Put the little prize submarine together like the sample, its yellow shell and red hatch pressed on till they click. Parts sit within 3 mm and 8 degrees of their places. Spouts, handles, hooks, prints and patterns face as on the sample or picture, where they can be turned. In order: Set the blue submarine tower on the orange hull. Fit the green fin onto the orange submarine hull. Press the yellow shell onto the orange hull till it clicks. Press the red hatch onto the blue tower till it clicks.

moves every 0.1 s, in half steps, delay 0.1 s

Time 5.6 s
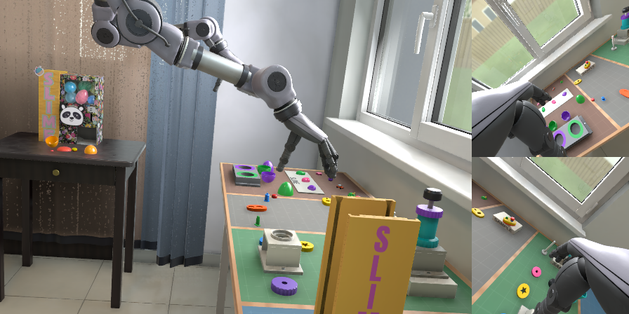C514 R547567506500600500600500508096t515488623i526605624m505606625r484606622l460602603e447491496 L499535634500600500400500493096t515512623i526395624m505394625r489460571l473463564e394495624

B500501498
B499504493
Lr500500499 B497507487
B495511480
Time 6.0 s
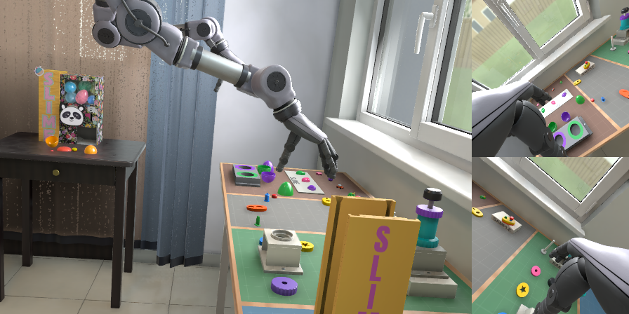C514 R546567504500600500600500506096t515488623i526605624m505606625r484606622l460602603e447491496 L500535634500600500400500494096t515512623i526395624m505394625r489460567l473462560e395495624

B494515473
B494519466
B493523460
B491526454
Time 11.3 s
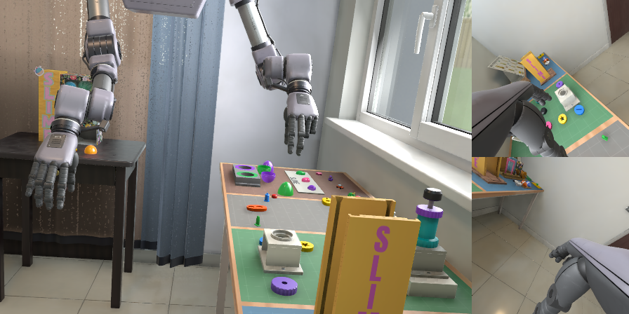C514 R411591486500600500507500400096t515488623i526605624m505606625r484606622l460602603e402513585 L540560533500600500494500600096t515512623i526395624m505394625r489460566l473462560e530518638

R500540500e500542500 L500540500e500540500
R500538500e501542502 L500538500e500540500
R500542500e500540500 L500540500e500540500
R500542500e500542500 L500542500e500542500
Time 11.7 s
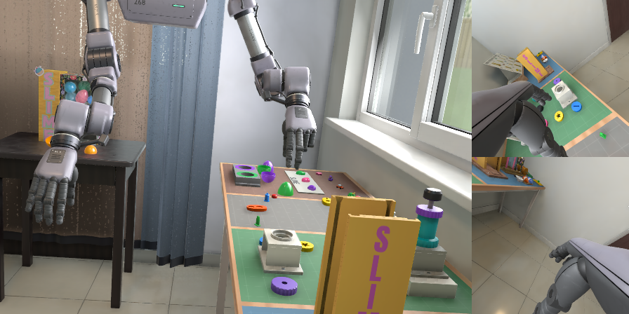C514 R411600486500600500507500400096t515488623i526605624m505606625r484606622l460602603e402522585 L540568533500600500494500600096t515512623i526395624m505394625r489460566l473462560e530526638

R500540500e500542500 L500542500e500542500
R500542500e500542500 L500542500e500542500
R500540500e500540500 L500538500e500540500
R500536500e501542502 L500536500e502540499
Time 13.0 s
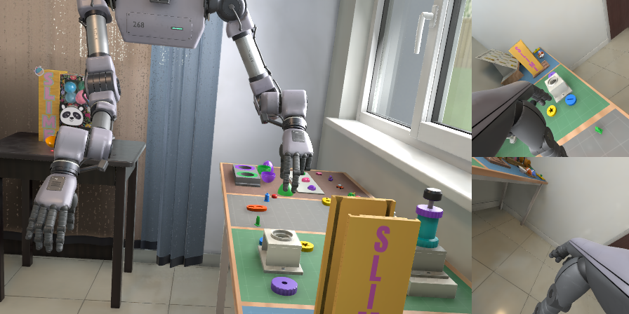C514 R411615486500600500507500400096t515488623i526605624m505606625r484606622l460602603e402539586 L540583533500600500494500600096t515512623i526395624m505394625r489460566l473462560e531543638

L497512546500516500500t500492501i499508501m500509500
L495518569500526500500t500490501i499509500m500510500
L494524584500530500500t500490500i499510500m500510500
L493526591500532500500t500490500i499510500m500510500
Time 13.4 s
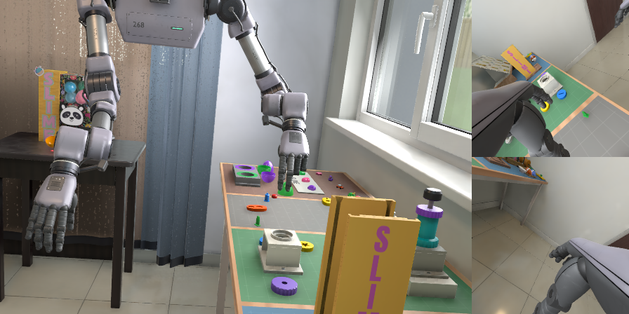C514 R411615486500600500507500400096t515488623i526605624m505606625r484606622l460602603e402539586 L539586545500600500508500600082t515502625i525405626m505405625r489460566l473462560e537538648

R500500500 L492526594501534502500t500490500i499510500m500511500
L492526594501534502500t500489500i499510500m500511500
L494524593501534502500t500489500i499510500m500511500
L493526595501536502500t500490500i499510500m500511500
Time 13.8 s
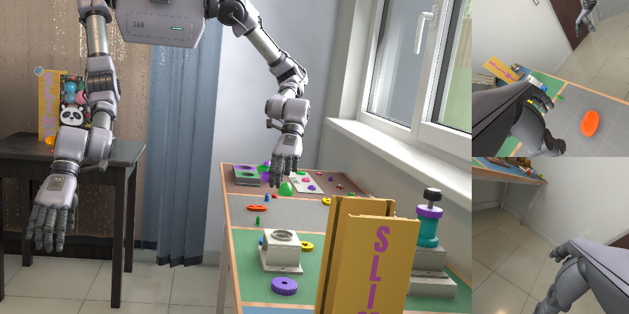C514 R411615486500600500507500400096t515488623i526605624m505606625r484606622l460602603e402539586 L538591565500600500533500594055t515489625i524419626m505419625r489460566l473462560e551521664

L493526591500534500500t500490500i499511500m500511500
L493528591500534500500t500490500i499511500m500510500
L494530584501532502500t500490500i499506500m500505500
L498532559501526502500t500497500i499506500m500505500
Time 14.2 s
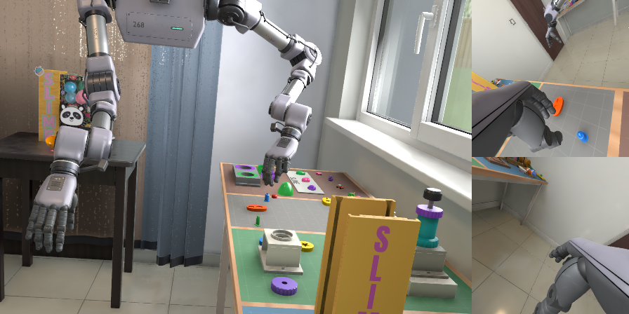C514 R411615486500600500507500400096t515488623i526605624m505606625r484606622l460602603e402539586 L536597585501600500556500583029t515476625i522432626m505432625r489460566l473462560e561502669

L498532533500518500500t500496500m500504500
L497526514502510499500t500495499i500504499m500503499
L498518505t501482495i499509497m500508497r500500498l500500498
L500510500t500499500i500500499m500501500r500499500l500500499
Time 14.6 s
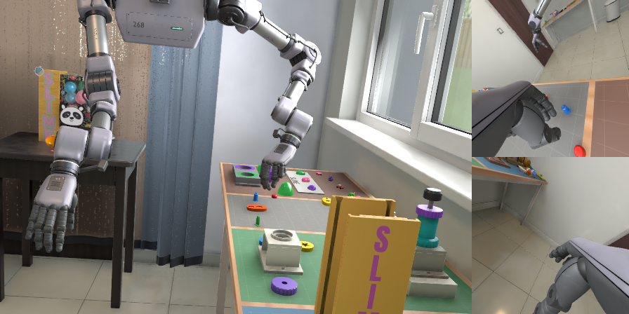C514 R411615486500600500507500400096t515488623i526605624m505606625r484606622l460602603e402539586 L535603592500600500565500576017t515470624i522438625m505437625r489460566l473462560e561501670

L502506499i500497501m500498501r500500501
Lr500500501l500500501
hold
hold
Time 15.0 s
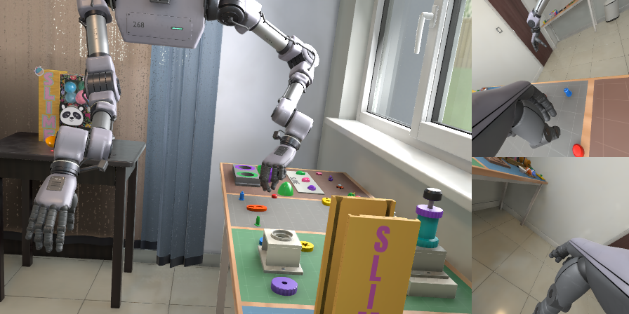C514 R411615486500600500507500400096t515488623i526605624m505606625r484606622l460602603e402539586 L536605592500600500565500576018t515470624i522437625m505436625r489460566l473462559e560504671

L486486497500508500500
L468474495500516500500
L444476490500524500500
L427486488501528502500
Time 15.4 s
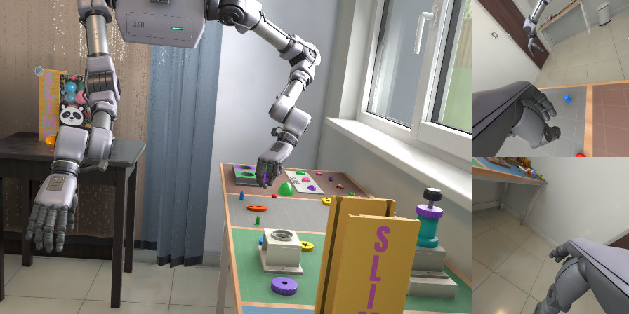C514 R411615486500600500507500400096t515488623i526605624m505606625r484606622l460602603e402539586 L531601591501600500571499570019t515470624i522436626m505436625r489460566l473462559e561503670

L434504490501526502500
L456518492500520500500
L479520495500510500500
L493516498
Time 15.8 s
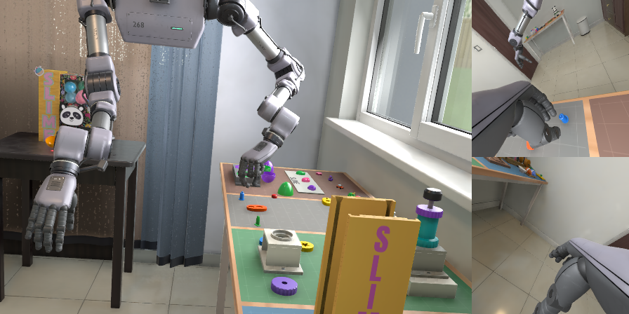C514 R411615486500600500507500400096t515488623i526605624m505606625r484606622l460602603e402539586 L519602589500600500582500557019t515470624i522436626m505436625r489460566l473462559e549517673

L500510500
L503506501
hold
hold
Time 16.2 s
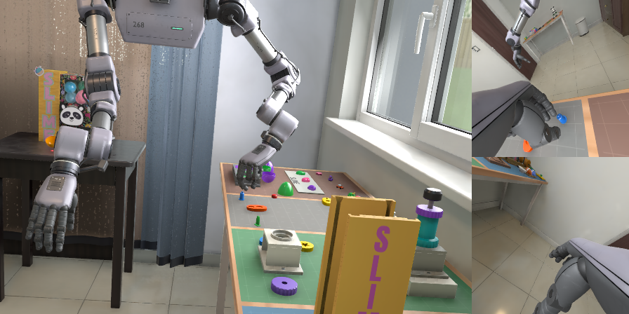C514 R411615486500600500507500400096t515488623i526605624m505606625r484606622l460602603e402539586 L519604589500600500582500557019t515470624i522436626m505436625r489460566l473462559e546521673

L500500500
hold
L497500499
L491500499
L482500498
L478500498
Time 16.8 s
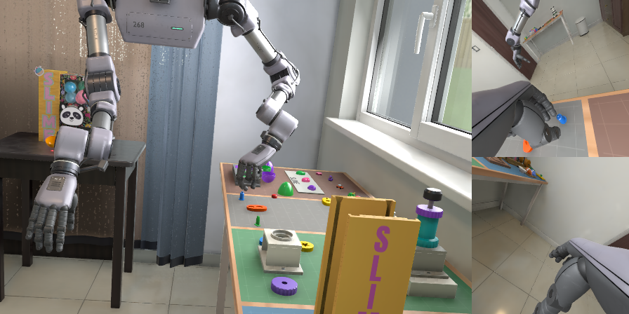C514 R411615486500600500507500400096t515488623i526605624m505606625r484606622l460602603e402539586 L518604589500600500582500557019t515470624i522436626m505436625r489460566l473462559e545522674

L478500500
L487506501
L496514500500502500500
L500520500
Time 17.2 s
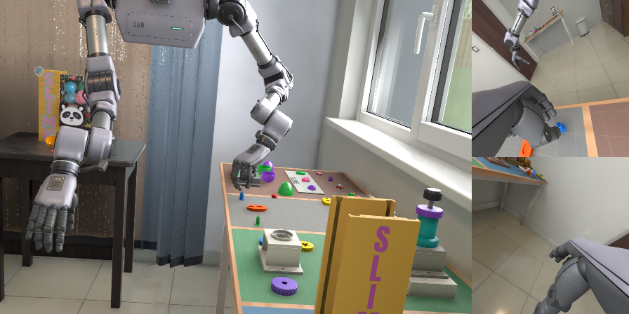C514 R411615486500600500507500400096t515488623i526605624m505606625r484606622l460602603e402539586 L514605589500600500582500557019t515470624i522436626m505436625r489460566l473462559e539525675

L500522500
L500520500
L500516500t500498500i500502500m500501500
L500510500t500494500i499506500m500505500
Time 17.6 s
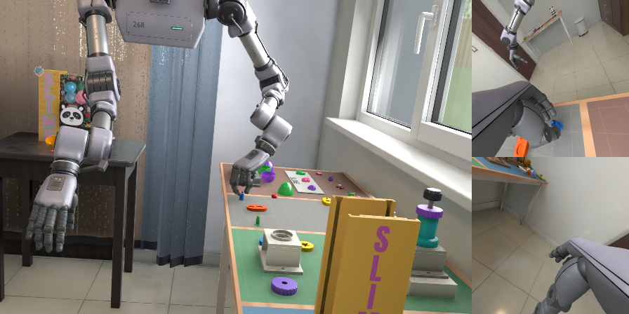C514 R411615486500600500507500400096t515488623i526605624m505606625r484606622l460602603e402539586 L514609589500600500583500556019t515470624i522436626m505436625r489460566l473462559e535529674

L502506499
Lt500495500i499506500m500505500
L500500500t500495500i499506500m500505500
Lt500499500i500502500m500501500
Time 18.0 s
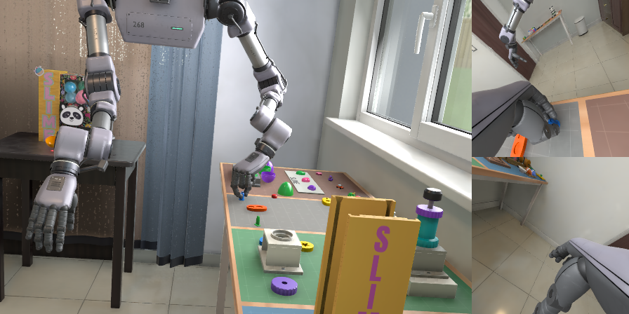C514 R411615486500600500507500400096t515488623i526605624m505606625r484606622l460602603e402539586 L514611589500600500583500556008t515465625i521442626m505441625r489460566l473462559e534530674

Lt500494498i500503499m500501499r500500499l500500499
Lt501490496i500504498m500503498r500500497l500500497
hold
Lt501490497i500506498m500505498r500500497l500500498
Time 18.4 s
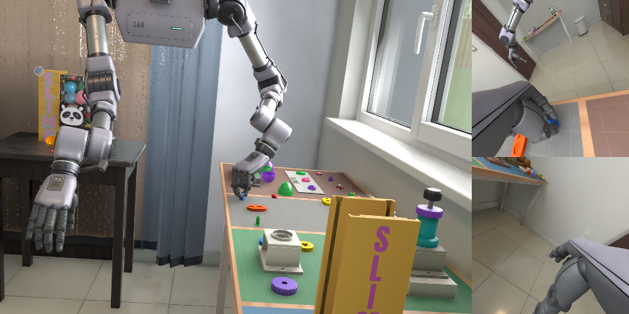C514 R411615486500600500507500400096t515488623i526605624m505606625r484606622l460602603e402539586 L514611589500600500583500556006t515464624i521444626m505441625r489460565l473462558e534530674

Lt501491498m500506498r500500497l500500498
Lr500500497l500500498
hold
L500498500m500505498r500499497l500499498
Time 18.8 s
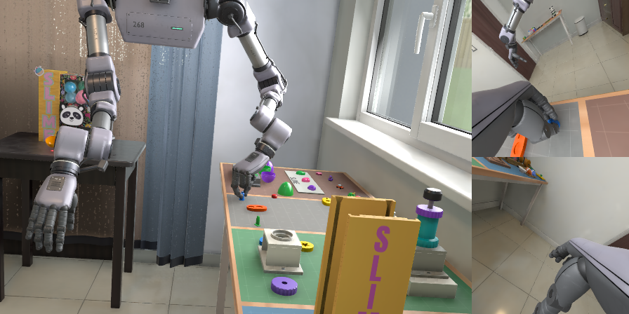C514 R411615486500600500507500400096t515488623i526605624m505606625r484606622l460602603e402539586 L514611589500600500583500556005t515464625i521444626m505442625r489460561l473462555e534530674

L500492500
L502484499
L507476491r500499498l500499498
L513472480499500503500
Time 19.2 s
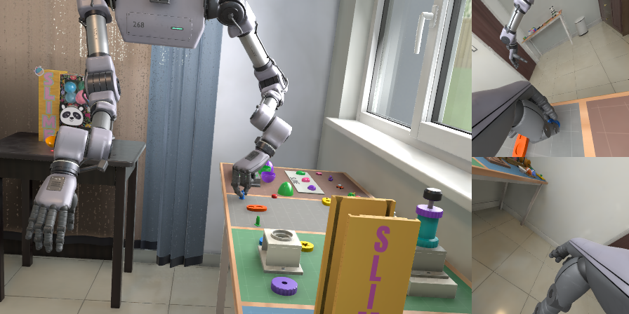C514 R411615486500600500507500400096t515488623i526605624m505606625r484606622l460602603e402539586 L514609589500600500583500556005t515464625i521444626m505442625r488459558l473461553e536529674

L528476457
L540482439497500503500
L547488428
L544496433496498501500
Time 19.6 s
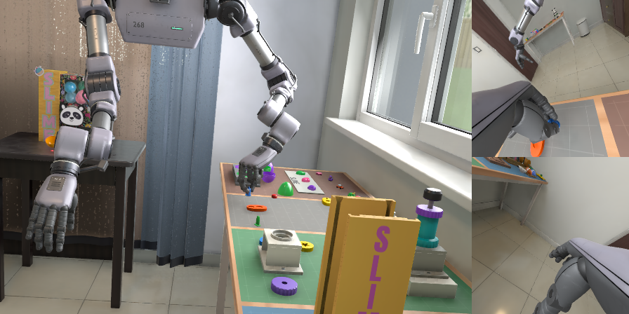C514 R411615486500600500507500400096t515488623i526605624m505606625r484606622l460602603e402539586 L519604580498600499583502556005t515464625i521444626m505442625r488458556l472461552e544526667

L533508448
L519520471499500503500
L507520486
L503514497
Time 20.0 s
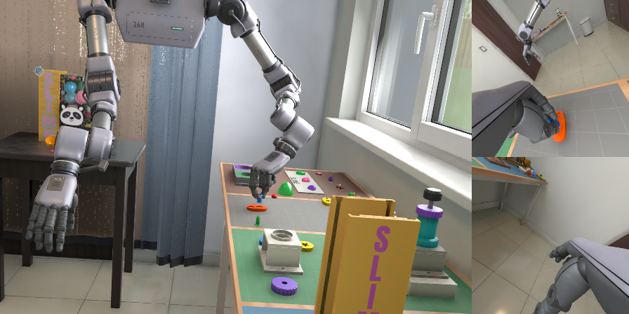C514 R411615486500600500507500400096t515488623i526605624m505606625r484606622l460602603e402539586 L527606569497600497583504556005t515464625i521444626m505442625r488458556l472461552e545530657

L501508502
L501504502
hold
hold
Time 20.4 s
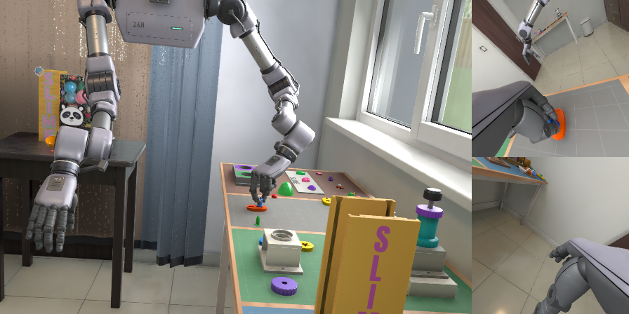C514 R411615486500600500507500400096t515488623i526605624m505606625r484606622l460602603e402539586 L527608569496600497583505556005t515464625i521444626m505442625r488458556l472461552e543532656

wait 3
L497502499501500497500
L497502499502500495500
L497502499
L499504498
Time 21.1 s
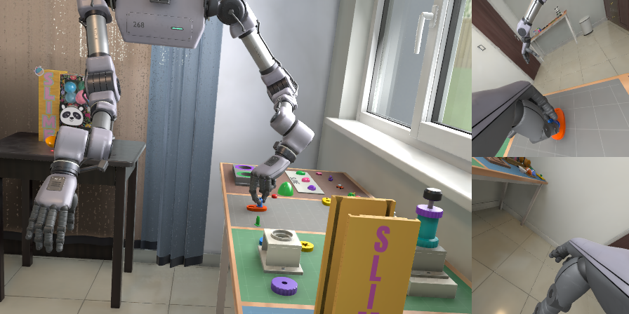C514 R411615486500600500507500400096t515488623i526605624m505606625r484606622l460602603e402539586 L527608569498600498583502556005t515464625i521444626m505442625r488458556l472461552e542533656

L500504500
L500504500
hold
hold
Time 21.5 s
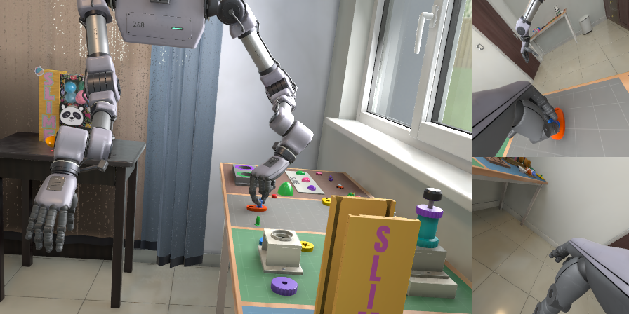C514 R411615486500600500507500400096t515488623i526605624m505606625r484606622l460602603e402539586 L527609569499600498583502556005t515464625i521444626m505442625r488458556l472461552e541533656

L500500500
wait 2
Lt501495499i500502499m500503499
L500502500t500501500i500501500m500501500
Li500499500m500499500
hold
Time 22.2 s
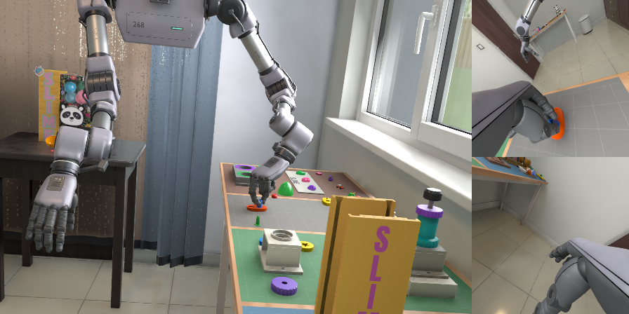C514 R411615486500600500507500400096t515488623i526605624m505606625r484606622l460602603e402539586 L527609569499600498583502556007t515464625i521444626m505442626r488458556l472461552e541533656

Lt500500499i500498500m500498500
Lt500501500
Lt500505500i501495500m500495500
Lt500505500i501494500m500495500r500501504l500501504
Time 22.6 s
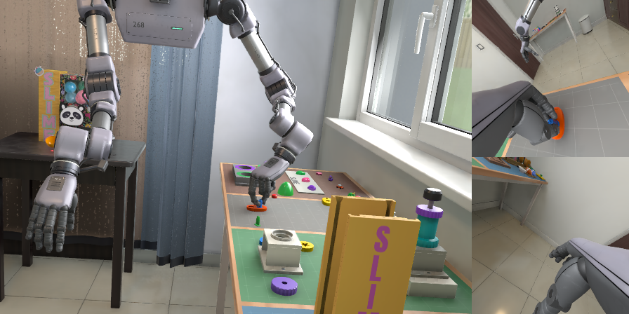C514 R411615486500600500507500400096t515488623i526605624m505606625r484606622l460602603e402539586 L527609569499600498583502556010t515466624i521442626m505440626r488458556l472461552e541534656

Lt500503500m500497500r500502506
Lr500502506l500501505
Lr500501505l500501504
Lr500500504l500501503
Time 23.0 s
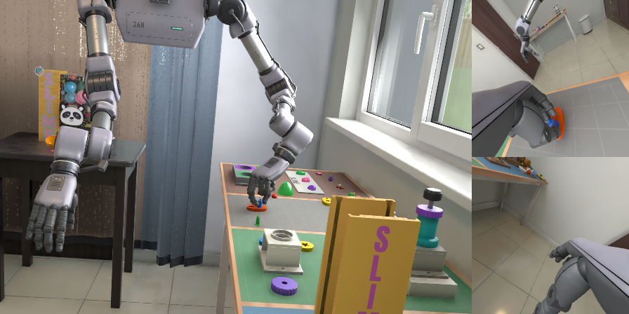C514 R411615486500600500507500400096t515488623i526605624m505606625r484606622l460602603e402539586 L527609569499600498583502556019t515470625i522436626m505436626r489460562l473462556e541534656

hold
Ll500500501
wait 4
L500494500
L500488500
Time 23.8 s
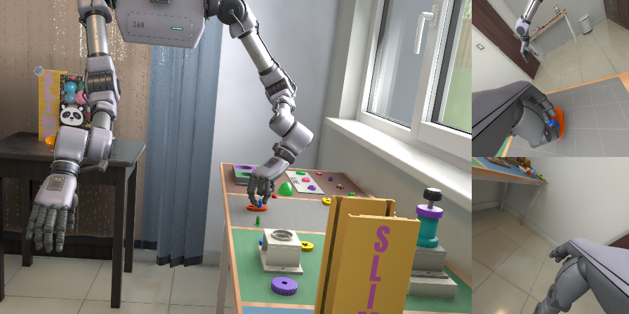C514 R411615486500600500507500400096t515488623i526605624m505606625r484606622l460602603e402539586 L527609569499600498583502556019t515470625i522436626m505436626r489460566l473462559e541534656

L500478500
L499472496t500498500i500502500m500503500
L499466477t500495499i500504499m500503499
L500466451t500498500i500502500
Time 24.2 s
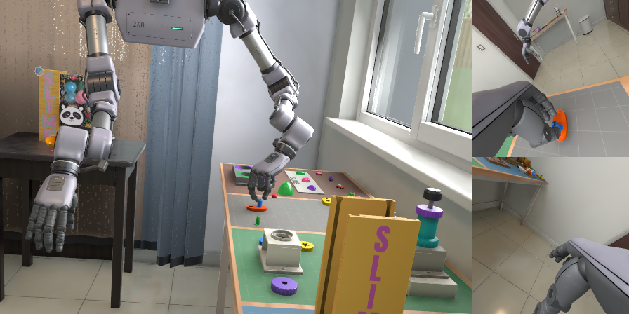C514 R411615486500600500507500400096t515488623i526605624m505606625r484606622l460602603e402539586 L527605568499600498583502556018t515470625i522437626m505436626r489460566l473462559e544531657

L498476423m500501500
L497490406501498502500
L495496401
L497498406500498500500
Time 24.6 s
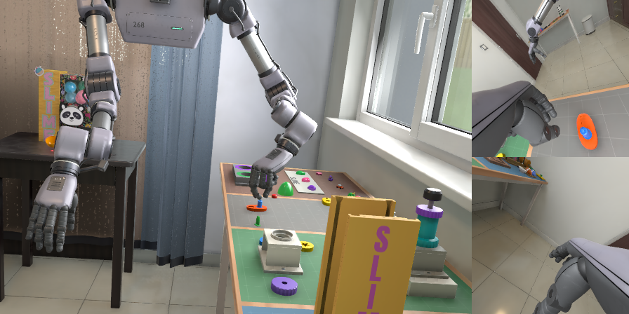C514 R411615486500600500507500400096t515488623i526605624m505606625r484606622l460602603e402539586 L527600553498600498582503557014t515468625i522438626m505439625r489460566l473462559e539537644

L497510428
L499522453
L498524479500500500500
L500518494
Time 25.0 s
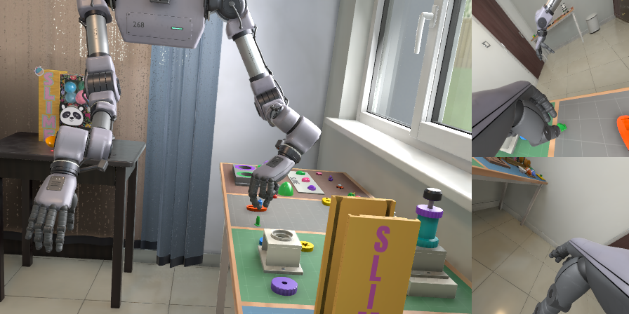C514 R411615486500600500507500400096t515488623i526605624m505606625r484606622l460602603e402539586 L526602537498600498582503557014t515468625i522438626m505439626r489460566l473462559e530543627

L501512502
hold
hold
hold
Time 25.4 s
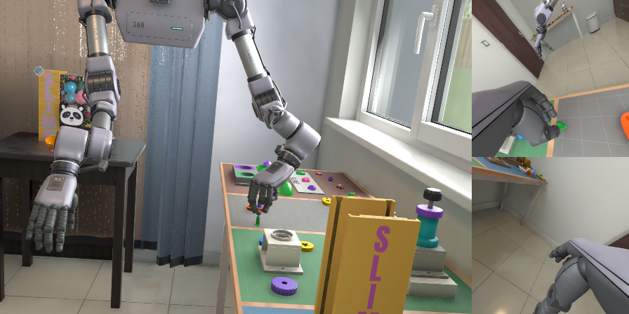C514 R411615486500600500507500400096t515488623i526605624m505606625r484606622l460602603e402539586 L526605537498600498582503557014t515468625i522438626m505439626r489460566l473462559e529544626

L496506500
L491512499
L491518499
L496522500
L500522500
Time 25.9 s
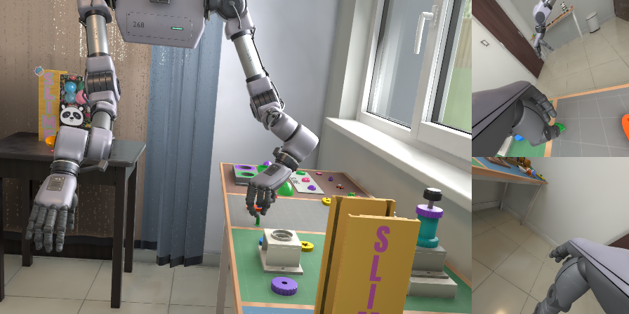C514 R411615486500600500507500400096t515488623i526605624m505606625r484606622l460602603e402539586 L524607536498600498582503557014t515468625i522438626m505439626r489460566l473462559e527545625

L500516500t500498500i500504500m500502500
L500510500t500494500i499507500m500506500
L500506500i499507500
Lt500494499i499508499m500506499
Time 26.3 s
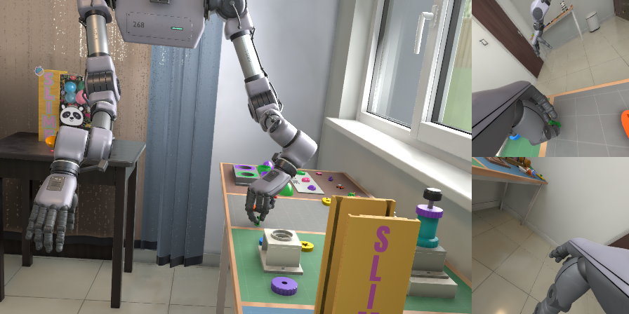C514 R411615486500600500507500400096t515488623i526605624m505606625r484606622l460602603e402539586 L524611536498600498582503557009t515466625i521442626m505441626r489460566l473462559e526545624

Lt500494500m500506500
Lt500498499i500503499m500501499
Lt501495498i500503499m500501499r500500498l500500499
Lr500500497l500500498
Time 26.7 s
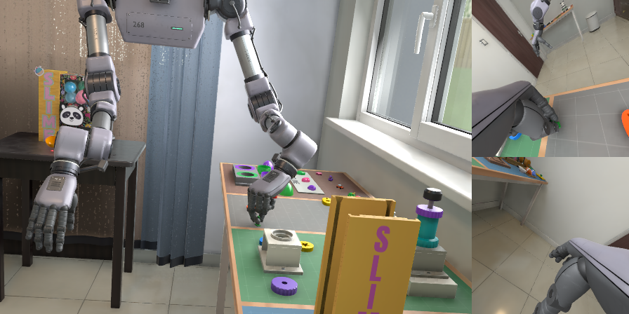C514 R411615486500600500507500400096t515488623i526605624m505606625r484606622l460602603e402539586 L524611536498600498582503557001t515462625i521447626m505446626r489460566l473462559e526545624

Lr500500497l500500497
Lr500500497
hold
Lr500499498l500499499
hold
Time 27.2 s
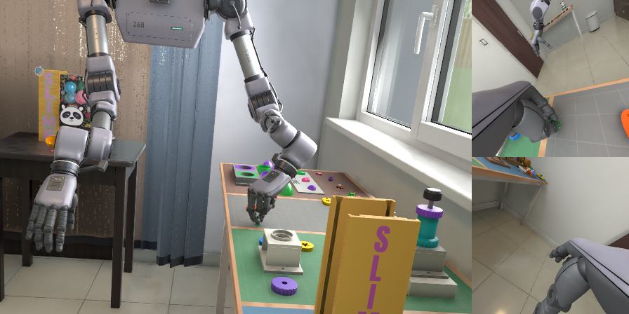C514 R411615486500600500507500400096t515488623i526605624m505606625r484606622l460602603e402539586 L524611537498600498582503557000t515462624i521447626m505446625r489460561l473462556e526545624

hold
L500492500
L501484502500496500500
L500476511500480500500
L498472522498462501500
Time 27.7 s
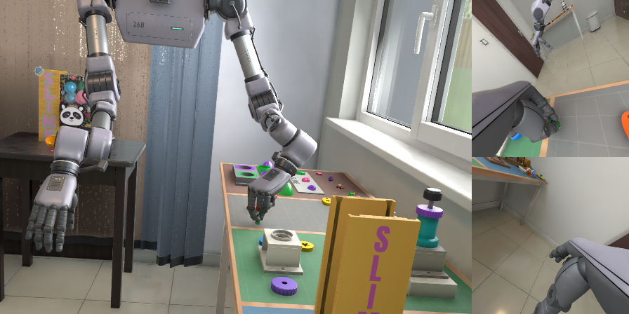C514 R411615486500600500507500400096t515488623i526605624m505606625r484606622l460602603e402539586 L524609537498600498581503558000t515462624i521447626m505446625r488459560l473462555e526545625

L494476539497450503500
L491482549497446503500
L491488553497444503500
L491490553497442503500
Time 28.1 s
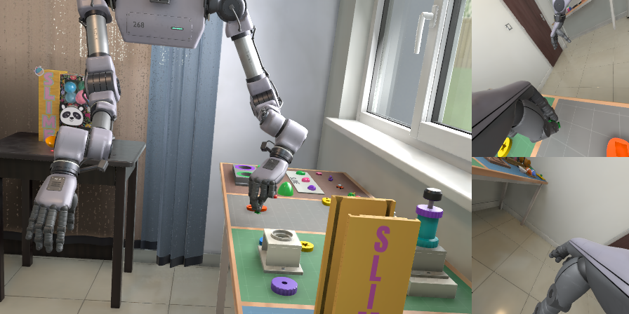C514 R411615486500600500507500400096t515488623i526605624m505606625r484606622l460602603e402539586 L524604544497600496557504582000t515462624i521447626m505446625r488459560l473462555e527545643

L493492552499444503500
L493492554499444503500
L491492553498444501500
L491496553498444501500
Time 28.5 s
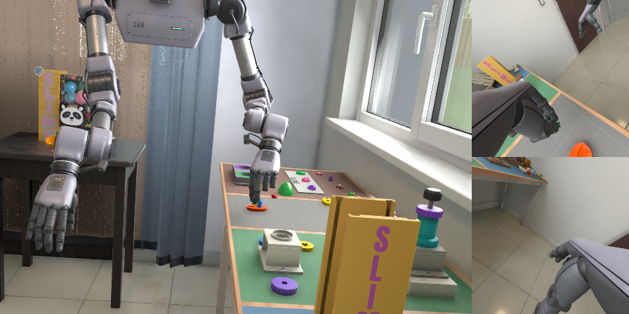C514 R411615486500600500507500400096t515488623i526605624m505606625r484606622l460602603e402539586 L522602555497600494518506598000t515462624i521447626m505446625r488459560l473462555e520544661

L491508547499444503500
L494520539499448503500
L497524520500468500500
L498524507
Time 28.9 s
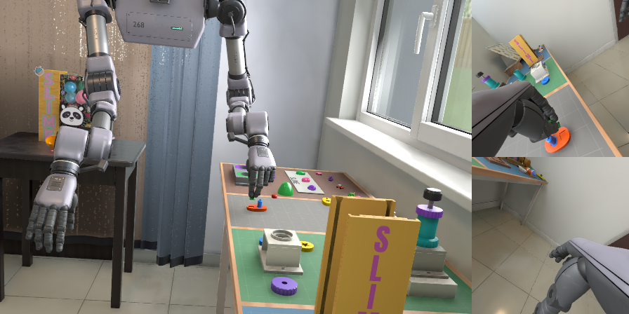C514 R411615486500600500507500400096t515488623i526605624m505606625r484606622l460602603e402539586 L520603565498600492477508597000t515462624i521447626m505446625r488459560l473462555e503544672

L502518499
L502514499
L500508500
L500504500
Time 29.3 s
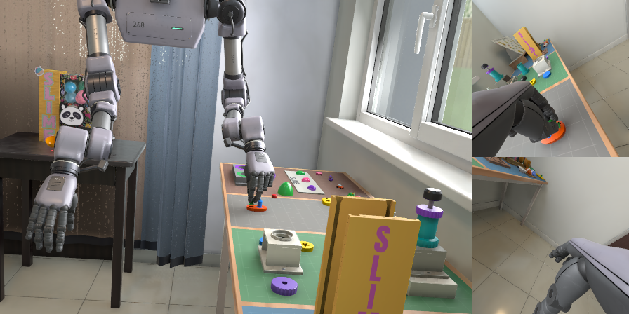C514 R411615486500600500507500400096t515488623i526605624m505606625r484606622l460602603e402539586 L520607566499600492473507596000t515462624i521447626m505446625r488459560l473462555e500544672

L500502500
hold
hold
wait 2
L501502502497500499500
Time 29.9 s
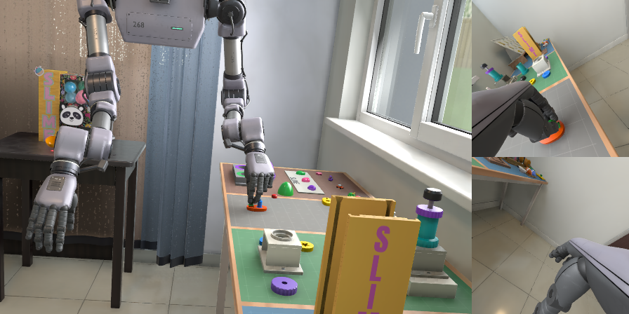C514 R411615486500600500507500400096t515488623i526605624m505606625r484606622l460602603e402539586 L520608566499600492473507596000t515462624i521447626m505446625r488459560l473462555e500544671

L501502502495502498500
L499504503497502497500
L500504500
L499504498
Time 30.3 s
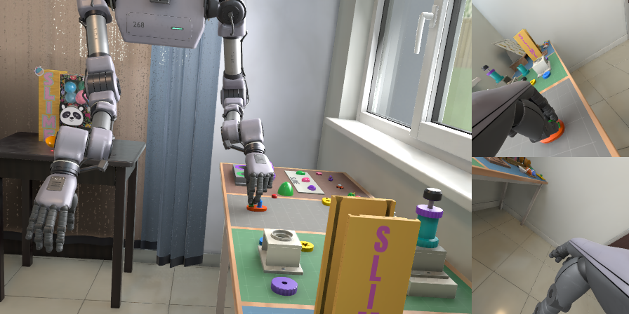C514 R411615486500600500507500400096t515488623i526605624m505606625r484606622l460602603e402539586 L520608567501600490474510596000t515462624i521447626m505446625r488459560l473462555e500544672

hold
L500502500
hold
L500502500
hold
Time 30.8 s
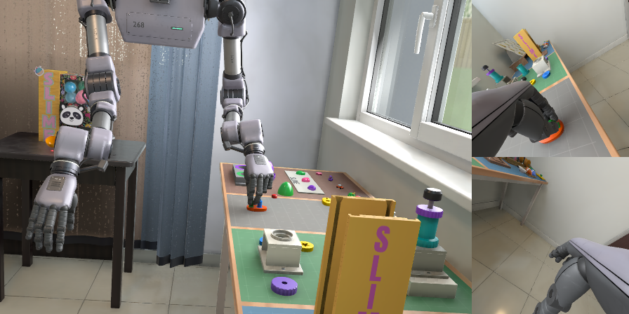C514 R411615486500600500507500400096t515488623i526605624m505606625r484606622l460602603e402539586 L520609567501599490474510596000t515462624i521447626m505446625r488459560l473462555e499544672

hold
hold
Lt500498499i500502499
L500502500t501500500i500501500m500501500
Lt500501500i500499500m500499500
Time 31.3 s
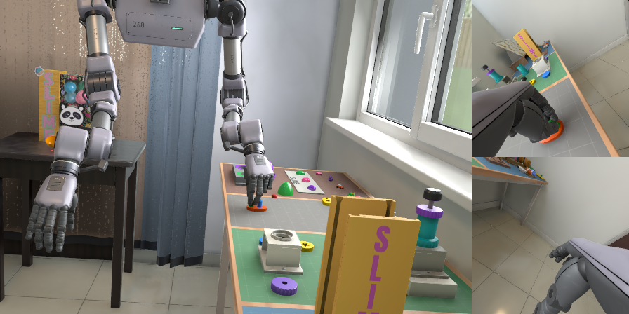C514 R411615486500600500507500400096t515488623i526605624m505606625r484606622l460602603e402539586 L520609567501600490474510596001t515462624i521447626m505446625r488459560l473462555e499544672

Li500499500
Lt500501500i500498500m500498500
Lt500501500i500498500m500498500
Lt500505500i500495500m500495500
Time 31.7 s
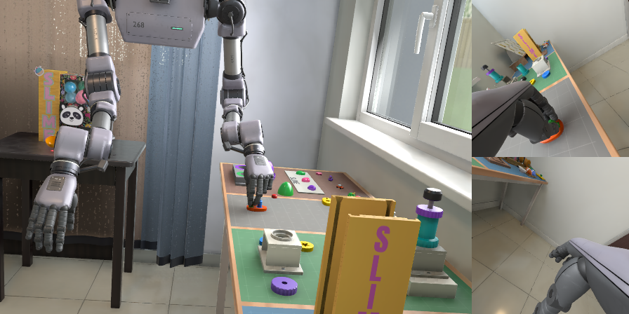C514 R411615486500600500507500400096t515488623i526605624m505606625r484606622l460602603e402539586 L520609567501600490474510596004t515464624i521445626m505444625r488459560l473462555e499544672

Li501493500m500495500r500501503l500501502
Lt500503500r500501504l500501503
Li500497499r500501504
L503496501500502500500m500499500l500500502
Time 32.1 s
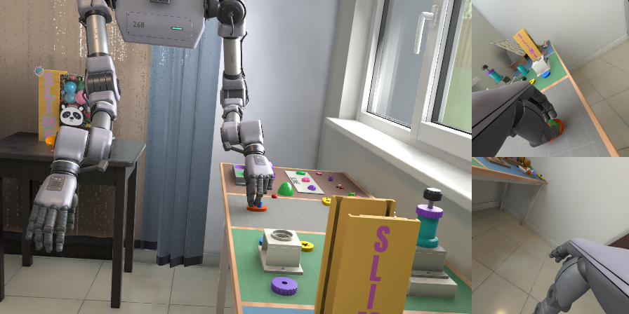C514 R411615486500600500507500400096t515488623i526605624m505606625r484606622l460602603e402539586 L520609567501600490474510596014t515468624i522438626m505439625r489460564l473462558e499544672

L513482506500516500500t500504500i500496500m500496500r500500502
L527468513501534497500t500507500i501493500m500493500
L549472526501548497500t500510500i501491500m500490500
L566486536504556499500t500511500i501490500m500489500
